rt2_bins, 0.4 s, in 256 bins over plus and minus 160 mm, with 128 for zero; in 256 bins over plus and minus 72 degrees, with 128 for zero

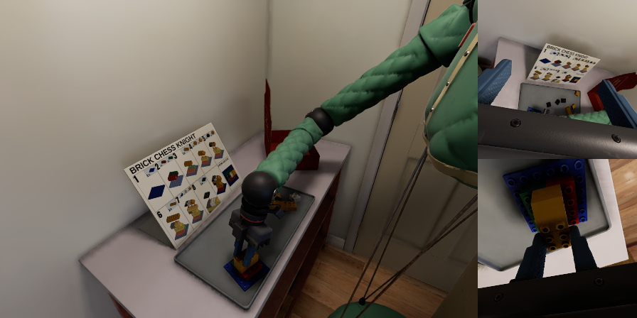R 495 309 892, 10 29 -95, -95 32 0, 30. L 607 542 1471, 65 -41 -64, -16 -89 42, 110. Camera 264 652 1437, 48 -72 -50, -85 -53 -4

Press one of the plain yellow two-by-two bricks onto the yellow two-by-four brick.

0 128 128 131 128 128 128 160 128 128 128 128 128 128 0
